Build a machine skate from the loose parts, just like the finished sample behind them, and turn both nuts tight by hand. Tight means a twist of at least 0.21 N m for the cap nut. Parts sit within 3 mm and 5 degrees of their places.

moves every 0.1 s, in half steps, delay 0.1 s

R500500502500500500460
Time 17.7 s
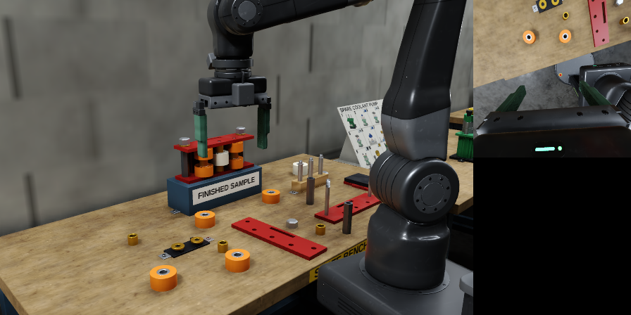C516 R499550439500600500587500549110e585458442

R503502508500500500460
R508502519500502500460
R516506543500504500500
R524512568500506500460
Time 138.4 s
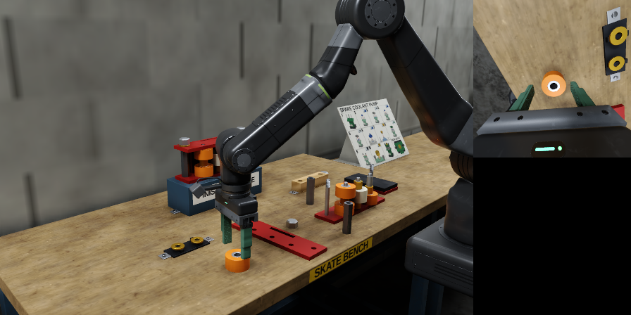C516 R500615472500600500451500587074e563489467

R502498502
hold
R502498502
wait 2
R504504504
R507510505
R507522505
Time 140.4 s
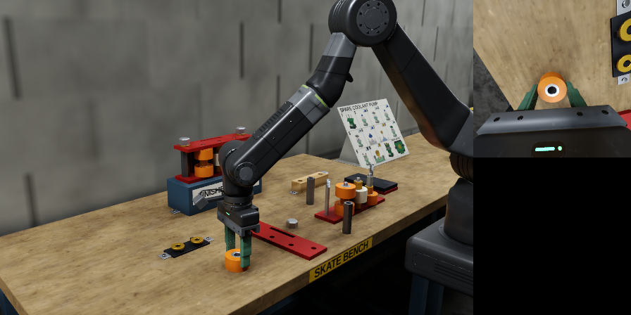C516 R500623474500600500451500587055e560493467

R502498500500500500490
R502498500500500500490
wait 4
R504488502
R509474507
R524460520
R541454535
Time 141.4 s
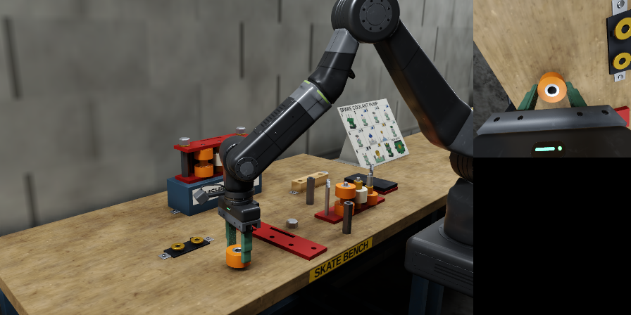C516 R502619475500600500451500587055e562491468

R557456551
R570462564
R576464570
R578466569
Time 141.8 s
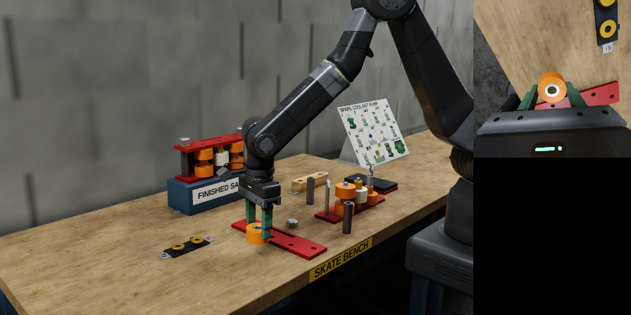C516 R515610487500600500451500587055e571481474

R578466569
R576466570
R576466570
R578468569
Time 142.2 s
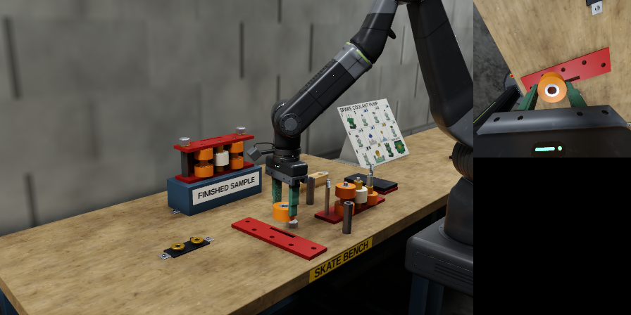C516 R531603502500600500451500587055e584473482

R578466569
R576466570
R576466570
R578468569
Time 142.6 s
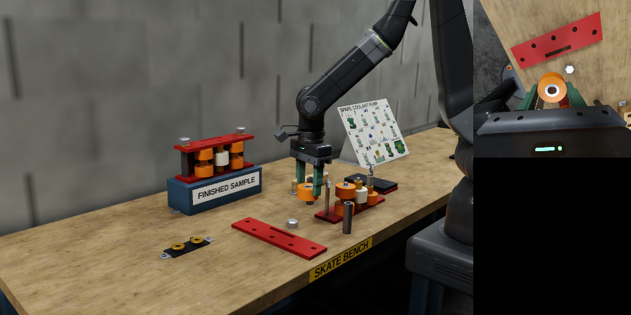C516 R548596518500600499451500587055e598466489

R579472571
R579478571
R579486573
R579494573
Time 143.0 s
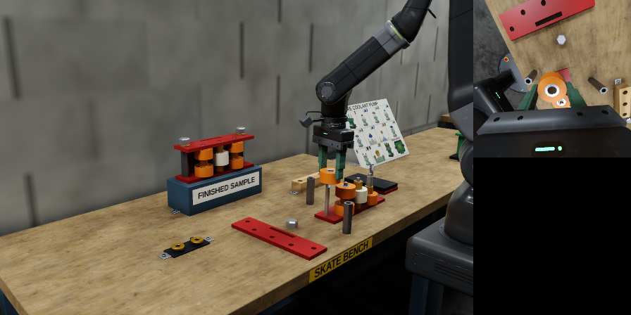C516 R565591533499600499451500587055e610462493

R579498573
R579498573
R581498575
R581498573
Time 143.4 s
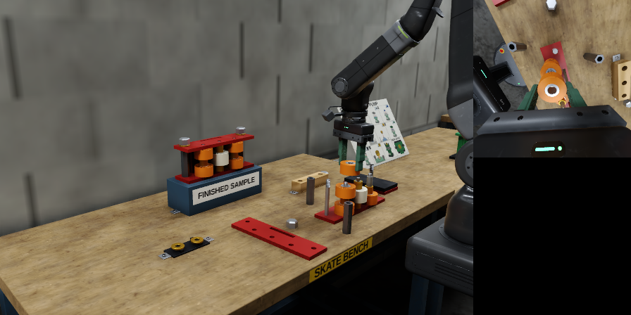C516 R583590549499600499451500587055e616462498

R574498570
R566500563
R548500546
R531498527
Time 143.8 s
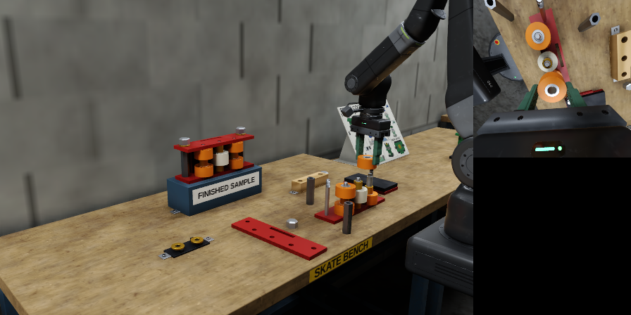C516 R598591563499600499451500587055e620462505

R515498513
R504498504
hold
hold
hold
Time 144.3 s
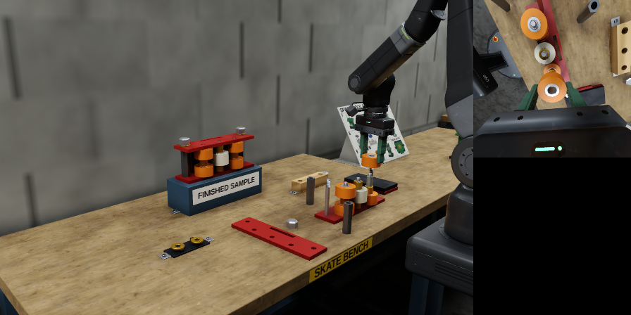C516 R601591566500600500451500587055e620463507

hold
R498500498
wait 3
R502506498
R502514498
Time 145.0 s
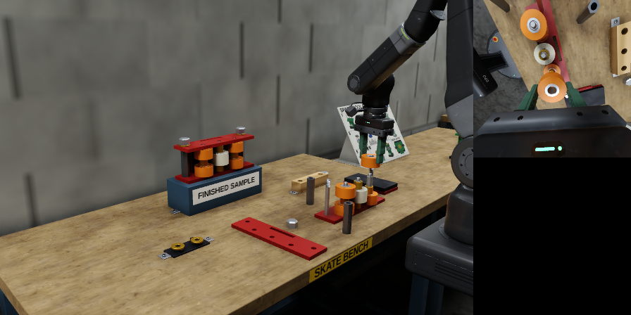C516 R601591566500600500451500587055e620463507

R502524498
R500530500
R500532500
R502534498
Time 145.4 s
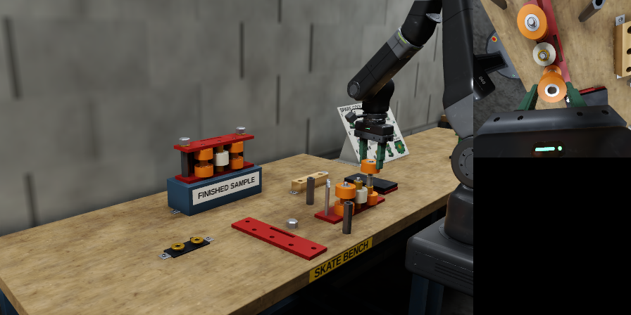C516 R601596566500600500451500587055e618465511

R502538498
R500540498
R500528498
R502514498
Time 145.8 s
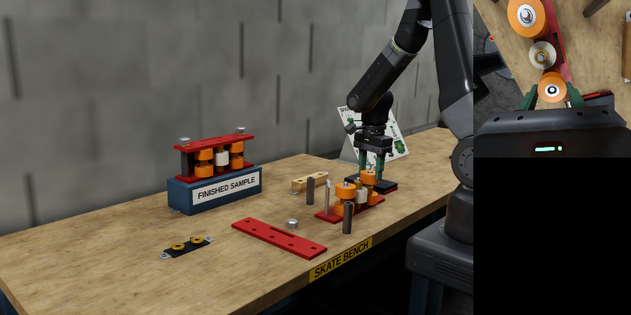C516 R601605566500600500451500587055e613468518

R502504498
hold
hold
R500500498500498500513
hold
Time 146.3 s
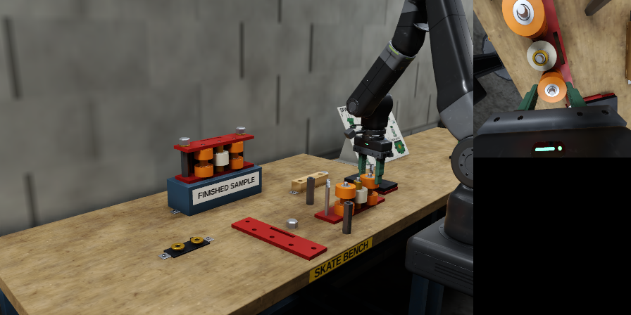C516 R601607566500600500451500587055e612469520

R500500498500500500500
hold
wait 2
R502484500
R500468500500500500472
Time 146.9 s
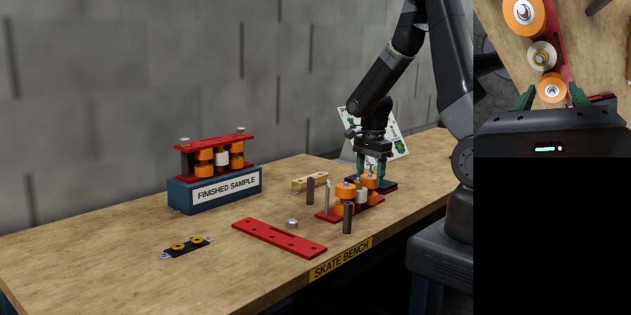C516 R601607566500600500451500587068e612469520

R488452499500496500500
R472444498500490500500
R446456501500480500500
R420476503500472500500
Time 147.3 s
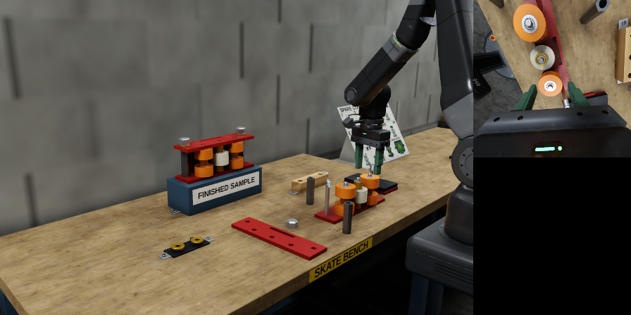C516 R598597566500600500447500585052e616465512

R402492507500466500500
R394498507500464500500
R394504505500462500500
R398508505500464502500
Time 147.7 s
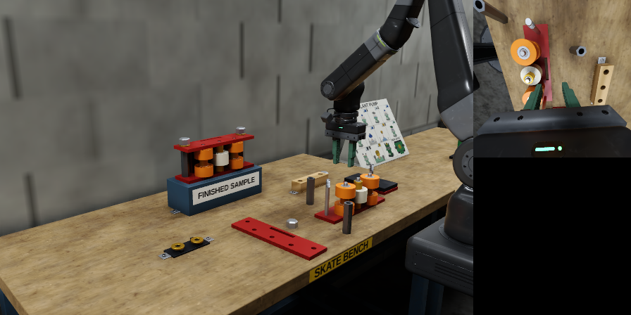C516 R577594567501600500428501570040e607468512

R414518504500470502500
R434528502500476502500
R462530501500486502500
R486524499500494502500
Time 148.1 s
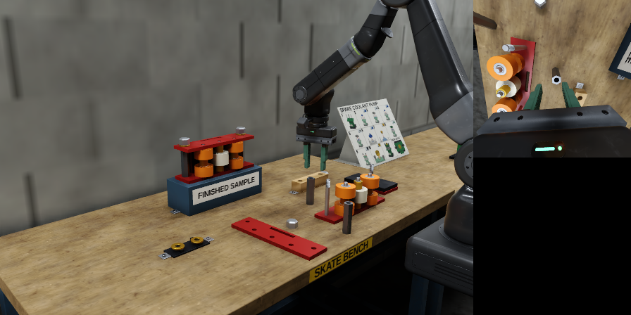C516 R558599568501600500414501551040e596473516

R498512498
hold
R502498500
hold
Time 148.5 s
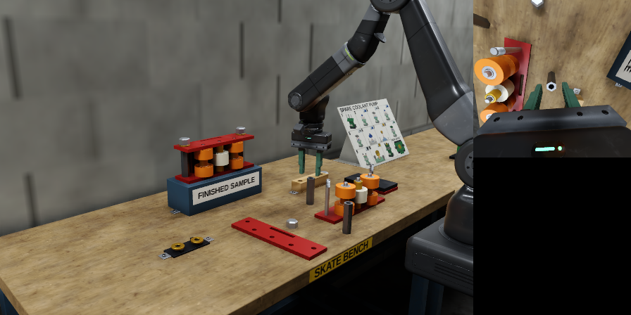C516 R556602568500600500413500549040e593475517

hold
hold
hold
R504498500
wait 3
R502508502500504500500
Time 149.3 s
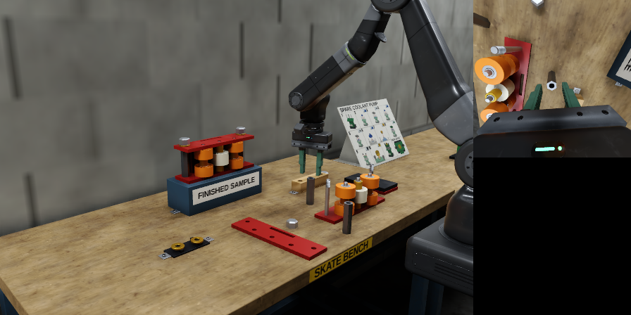C516 R556602569500600500413500549040e593475517

R506518503500506500500
R506532501500504500500
R504542500500502500500
R502538500500502500500
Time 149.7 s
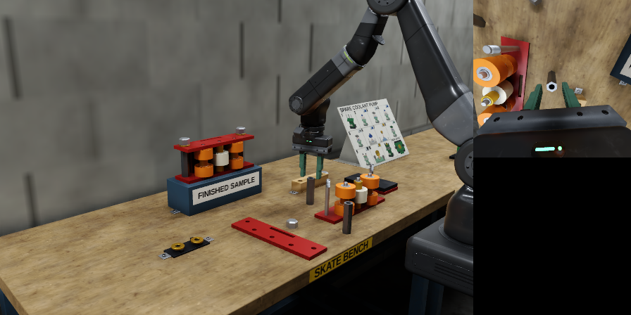C516 R557606569500600500414500551040e591477520

R502526498
R502512498
R502504498
hold
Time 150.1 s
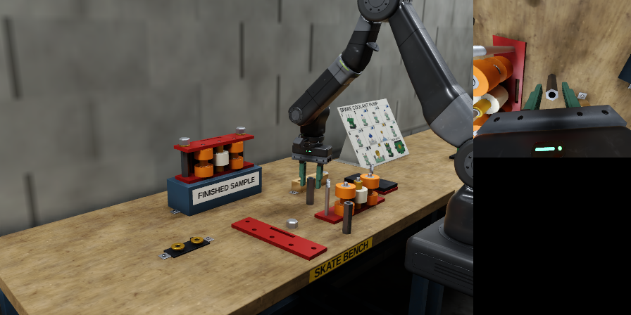C516 R557612569500600500415500552040e588480522

R502498500500500500460
hold
hold
hold
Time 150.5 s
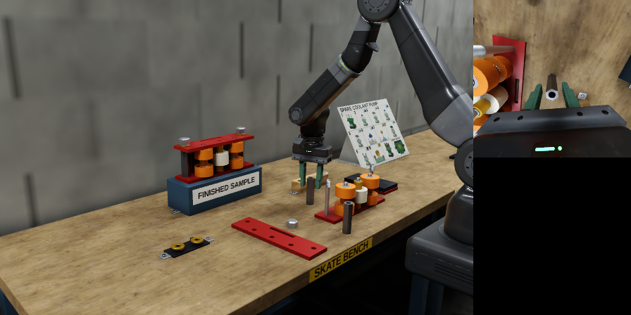C516 R557612569500600500415500552030e588480522

hold
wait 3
R504488500
R510472499500498500500
R526454504500496500500
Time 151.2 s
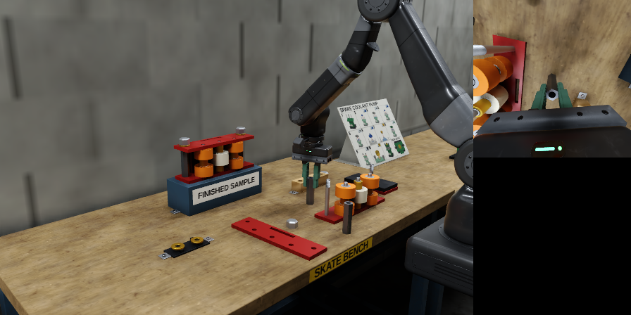C516 R557612570500600500415500552021e588480522

R547440508500494500500
R569436512500492500500
R584438515500490500500
R590440516500488500500
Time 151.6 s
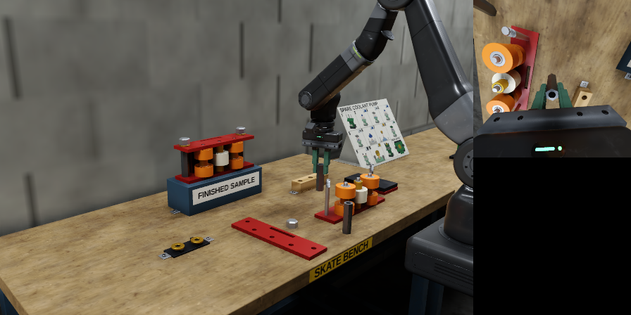C516 R567600571500600500412500548021e599473518

R590442516500488500500
R592444516500488498500
R592446516502488498500
R590456516502488500500
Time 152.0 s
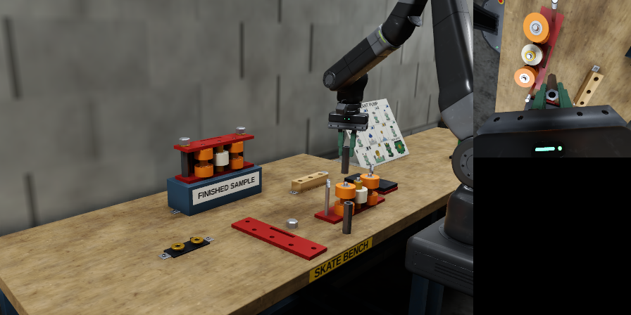C516 R584589575499600499409500541021e614466513

R582468515500488500500
R561482511500492498500
R539492507500494498500
R518498502
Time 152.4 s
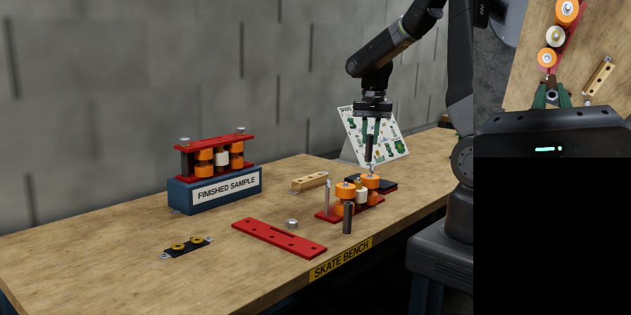C516 R604580578500600500405500532021e623463509

hold
hold
hold
hold
hold
